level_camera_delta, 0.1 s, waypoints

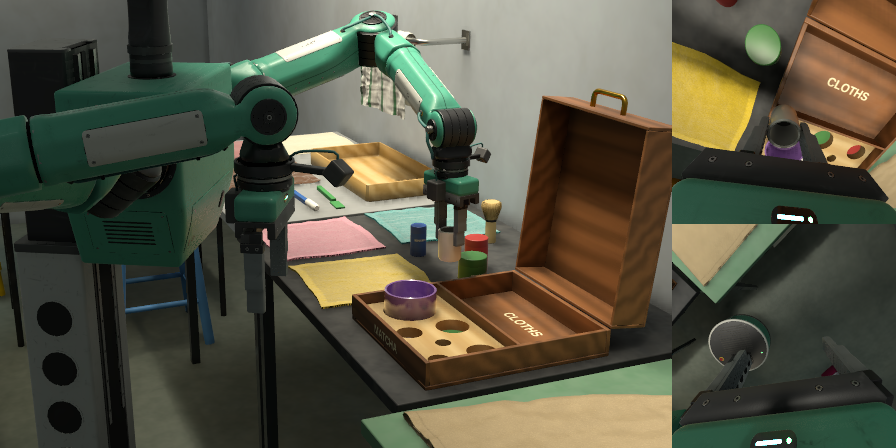R -85 418 1091, 0 100 0, -16 0 -99, 110. L 209 584 1765, 1 100 -1, 53 -1 -85, 43. Base. Camera 732, 0 30 95, 100 1 0

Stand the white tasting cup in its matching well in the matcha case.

R500500501500500500500 L487500474500502500497 B500500500
